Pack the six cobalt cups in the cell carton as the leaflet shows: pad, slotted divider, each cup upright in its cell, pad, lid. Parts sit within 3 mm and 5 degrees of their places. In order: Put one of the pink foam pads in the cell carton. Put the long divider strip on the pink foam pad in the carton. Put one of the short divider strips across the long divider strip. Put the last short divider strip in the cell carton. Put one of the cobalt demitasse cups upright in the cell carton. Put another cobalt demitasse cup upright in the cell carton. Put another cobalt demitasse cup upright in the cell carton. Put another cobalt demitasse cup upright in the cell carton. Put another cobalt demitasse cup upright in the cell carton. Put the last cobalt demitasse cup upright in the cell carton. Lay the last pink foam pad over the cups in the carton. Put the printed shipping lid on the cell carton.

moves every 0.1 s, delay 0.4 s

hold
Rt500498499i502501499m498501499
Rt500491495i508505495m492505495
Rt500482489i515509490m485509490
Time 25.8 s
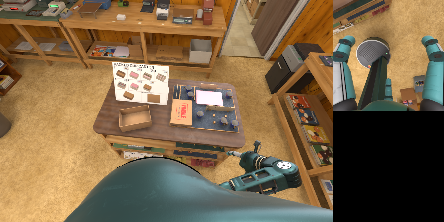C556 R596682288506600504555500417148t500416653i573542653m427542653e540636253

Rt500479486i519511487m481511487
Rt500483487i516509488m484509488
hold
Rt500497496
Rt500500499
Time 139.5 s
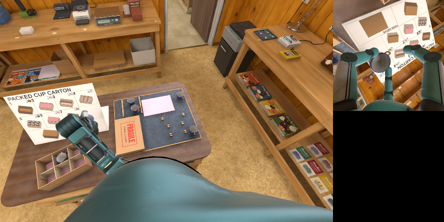C556 R405651331440559554439423517060t500467653i539522652m467519654e472636267

R475505478483506505500
R476507475482506503500
R478508473482506501500
R480509470483506499500
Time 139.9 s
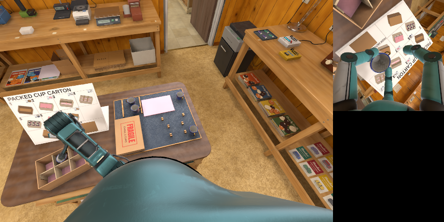C556 R389652322436563544454422543060t500467653i539522652m467519654e465632270

R482510468483505497500
R480510465483506497500
R479511463483507497500
R476512459484509498500
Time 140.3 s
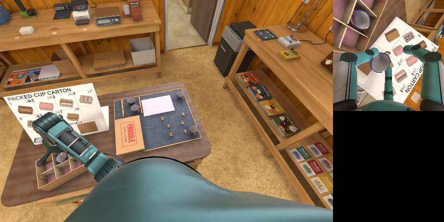C556 R378655311437570533463435566060t500467653i539522652m467519655e459628271

R475512457486509498500
R478510462489508498500
R483507471492506498500
R491504484496504499500
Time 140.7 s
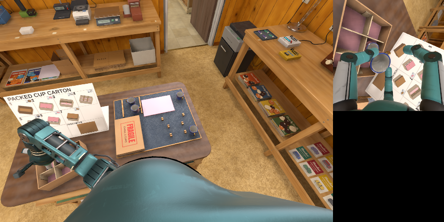C556 R370660296443580520468456584060t500467653i539522652m467519655e453624269

hold
hold
R500499501499499501500
hold
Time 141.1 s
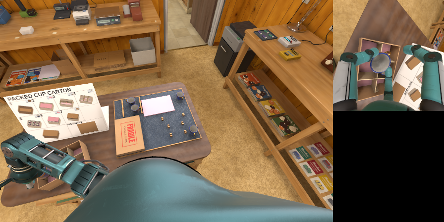C556 R361665280448585513478472593060t500467653i539522652m467519655e447621265

R500500500500500500500
hold
R500501500
R500507500
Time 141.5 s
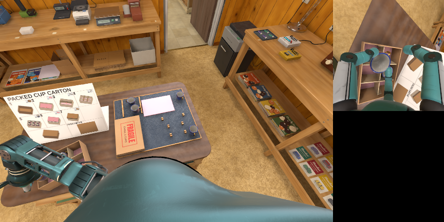C556 R360665278448585512479473594060t500467653i539522652m467519655e447621264

R499514500
R499519500
R500520500
R501519500
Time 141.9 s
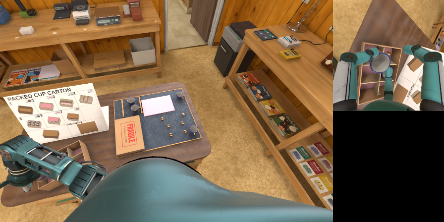C556 R360665278448585512479473594060t500467653i539522652m467519655e447621264

R501517500
R500513500
R500509500
R500504500
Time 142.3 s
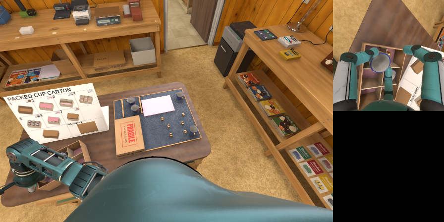C556 R359672278449585512479473594060t500467653i539522652m467519655e447621264

hold
R500500500
hold
Rt500495500m497502499
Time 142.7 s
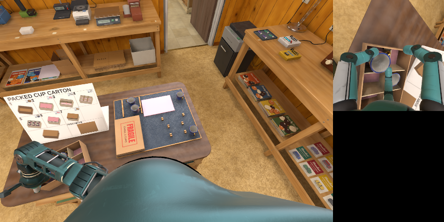C556 R360679278448585512479473594060t500467653i539522652m467519655e447621264

Rt500492500
Rt500492500m497502499
Rm497502499
Rt500501500m499500499
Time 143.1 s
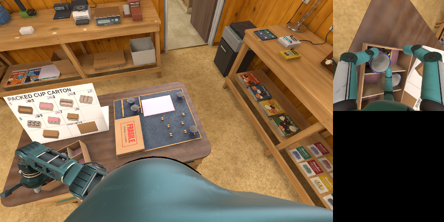C556 R360679278448585512479473594061t500467653i539522652m467519655e447621264

Rt500504500m501500499
Rt500506500
Rt500502500
hold
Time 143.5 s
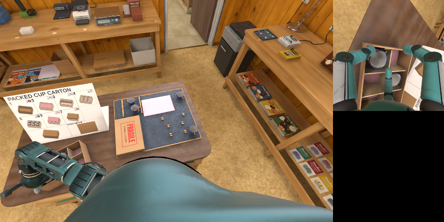C556 R359679278448585512479473594068t500459653i539522652m464521653e447621264

Rt500498500
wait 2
R505488504501500500500t500494500m497502500
R512477511503499499500
R524481522504498498500
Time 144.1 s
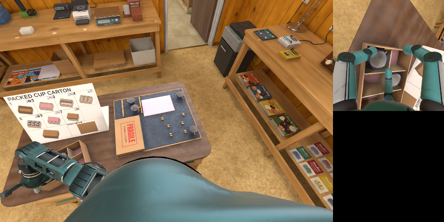C556 R359679278448585512479473594066t500462653i539522652m464521653e447621264

R534489533506496498500
R538494538508496499500
R537494539510497500500
R536493540511498500500
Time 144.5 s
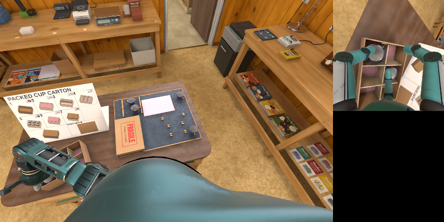C556 R363673282449585514477471593071t500457653i539522652m462522652e449623265

R534492541513499501500
R534491541515499501500
R535492540516500501500
R536492539516500500500
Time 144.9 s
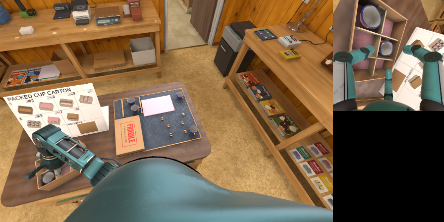C556 R379670298448583522473460587072t500456653i539522652m462522652e458629268

R538493537516499498500
R540494534516499496500
R542495531516499495500
R545496529515499493500
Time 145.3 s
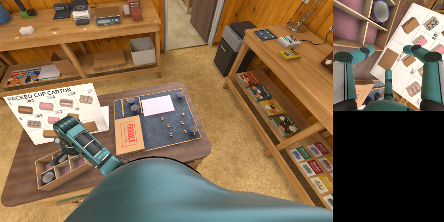C556 R394666316446575539472441576072t500456653i539522652m462522652e468633269

R547498526514499491500
R548500523513499490500
R549500521511499489500
R550501519509499487500
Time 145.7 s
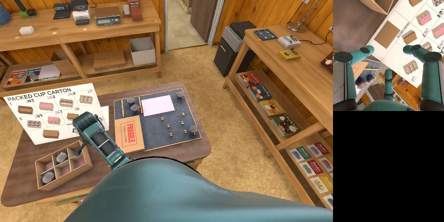C556 R409663330449568552468428562072t500456653i539522652m462522652e477637268

R550502518508499486500
R550502517506498486500
R551502516504498486500
R551502515502498486500
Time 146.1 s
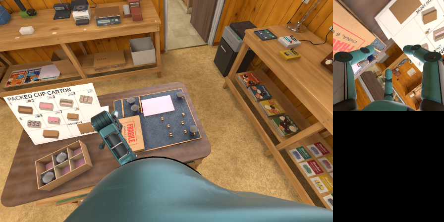C556 R434663342458564564454424545072t500456653i539522652m462522652e485640265

R552503513500498486500
R552503511498499486500
R552504509497499486500
R552505507495498487500
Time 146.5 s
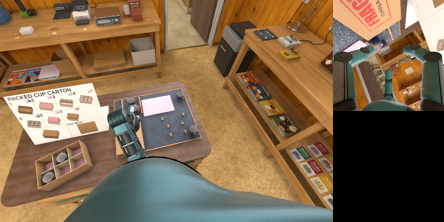C556 R453663348467565568439430538072t500456653i539522652m462522652e491642264

R552506505493498488500
R553507502491498488500
R553508500490498489500
R552508497488498491500
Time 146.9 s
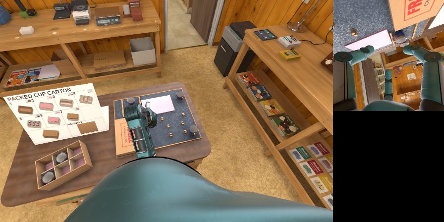C556 R476665353479572566425445537072t500456653i539522652m462522652e495642265

R552509495487498493500
R552509494487497494500
R552509493487497494500
R553509494487496495500
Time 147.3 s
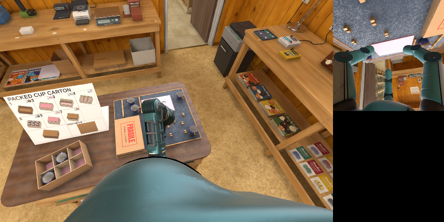C556 R503669354491584553415466540072t500456653i539522652m462522652e499641269

R552509495488495497500
R544507495490495498500
R533506496492496498500
R518503498
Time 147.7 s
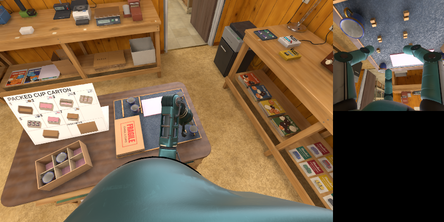C556 R526673351496594535411481541072t500456653i539522652m462522652e505639275

hold
hold
R499500500
R500502500
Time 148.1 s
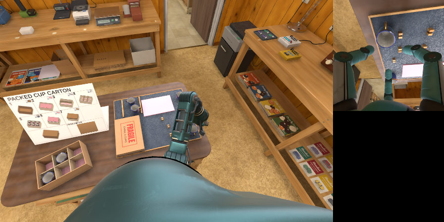C556 R543677348497598521408489536072t500456653i539522652m462522652e512636281

R500509500500501500500
R500517500
R500519500500501500500
R500517500
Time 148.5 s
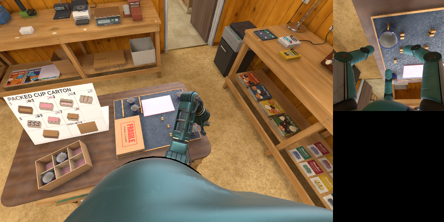C556 R544676348497598521408489537072t500456653i539522652m462522652e513636281

R500514500
R500512500
R500507500
hold
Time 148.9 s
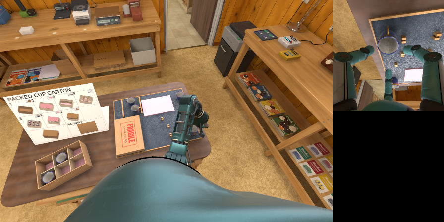C556 R544683348497598521408489538072t500456653i539522652m462522652e512636280

hold
hold
Rt500509500i496498501
hold
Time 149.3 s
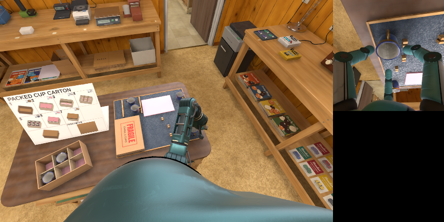C556 R544687348497598521408489538072t500456653i539522652m462522652e512636280

Ri495497501
Ri495497500
Ri494497500
Ri494497500
Rt500501499i494497500
Rt500502499i494496499
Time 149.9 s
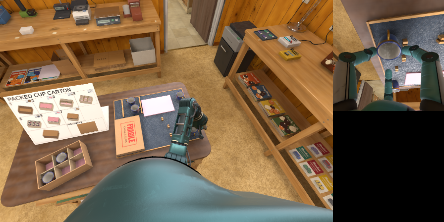C556 R544687348497598521408489538064t500464653i535520653m462522652e512636279

Rt500504498
Rt500506499
Rt500507499
Rt500508499
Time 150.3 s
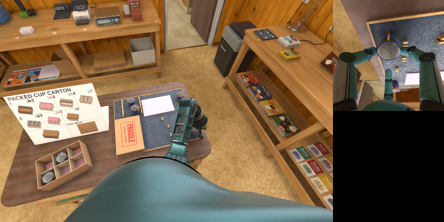C556 R544687348497598521408489538061t500464653i532518653m462522652e512636279

R499497500
R498486501500501500500
R495473502501502500500
R482468506506504499500
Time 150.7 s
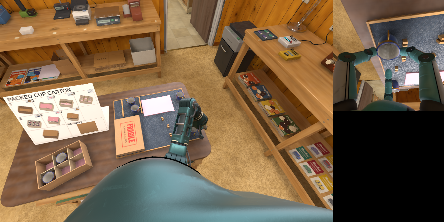C556 R544687348497598521408489538060t500464652i531518654m462522652e512636279

R468471510511507499500
R460475513514509499500
R457477514516510501500
R457479514516509504500
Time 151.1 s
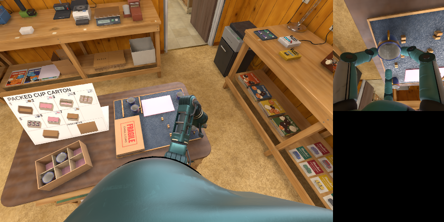C556 R543681349498598522409489539060t500466653i532519654m462522652e512636280

R458480514516507506500
R459481513516506508500
R460482512516505510500
R461483510515505511500
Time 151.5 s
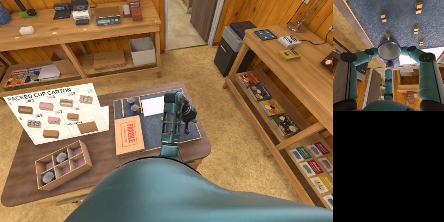C556 R527670355503591541414481548060t500466653i532519654m462522652e505638278

R461485507513505513500
R461486504511505515500
R462487502509505516500
R463489500508505517500
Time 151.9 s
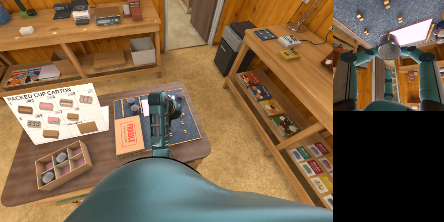C556 R509661361499579562422460549060t500466653i532519654m462522652e500639275

R464490497506505518500
R463491495504505518500
R464493493503505518500
R465495490501505518500
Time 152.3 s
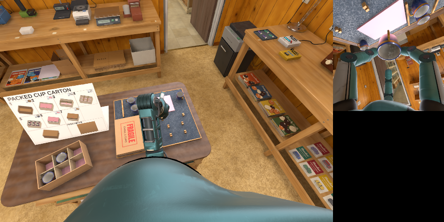C556 R494655363491567574435440546060t500466653i532519654m462522652e497640273

R466495488499505519500
R466497486496505519500
R467498485495504518500
R467499484494504517500
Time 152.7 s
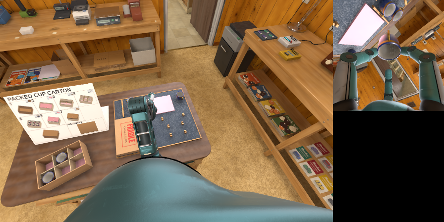C556 R475650361480556580460420546060t500466653i532519654m462522652e495640270

R467500483492505517500
R466500482490505516500
R466500482489505515500
R466501482488505514500
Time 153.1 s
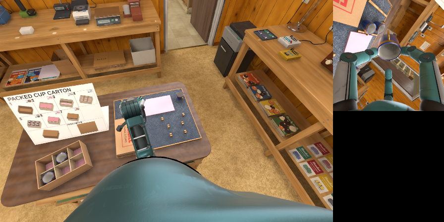C556 R460649356472553580487415551060t500466653i532519654m462522652e493641268

R466502481487504513500
R466502480485504511500
R466503479484505509500
R466504478484505507500
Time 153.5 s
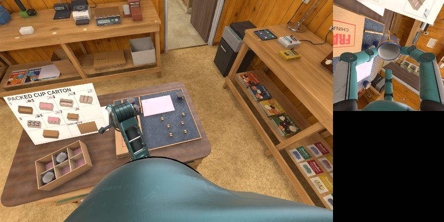C556 R447649349466555576509421561060t500466653i532519654m462522652e491641267

R468505476483505506500
R469505474482506504500
R471506473482506501500
R472507473482505499500
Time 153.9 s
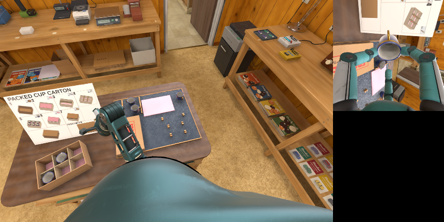C556 R430650338461565565528442576060t500466653i532519654m462522652e486640269

R473508472482505497500
R475508472483506495500
R477508472484506493500
R479508472485506491500
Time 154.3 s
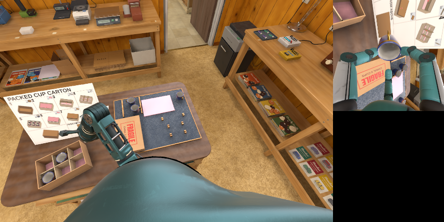C556 R416653327462578549538465585060t500466653i532519654m462522652e480637271

R480508472486507490500
R479508472487508489500
R478508473488508488500
R477508474489509488500
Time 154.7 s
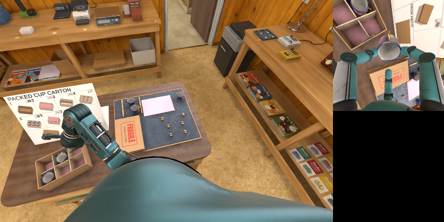C556 R405657314473591530544484588060t500466653i532519654m462522652e471634272

R475509474490510488500
R474508475492511487500
R474507477493511488500
R478506481494509490500
